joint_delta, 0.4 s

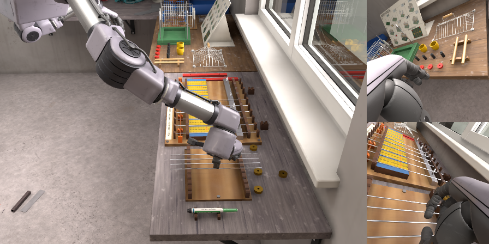R joints -22 61 62 135 -48 -86, 281 -596 45, 9 22 -97, 92 35 16, 4, tips 16 32 108, 22 60 110, 5 43 74, -11 40 66, -27 38 59. L joints 1 27 112 23 -75 10, 487 386 190, 0 0 -100, -100 0 0, 96, tips 15 12 123, 26 -105 124, 5 -106 125, -16 -106 122, -40 -102 103. Torso joints 571. Base. Camera -363 -1188 743, 54 65 -53, 76 -65 -1

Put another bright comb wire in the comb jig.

R554458441449465486501t500500500i500500500m500500500r500500500l500500499 Lt500500500i500500500m500500500 B500500500
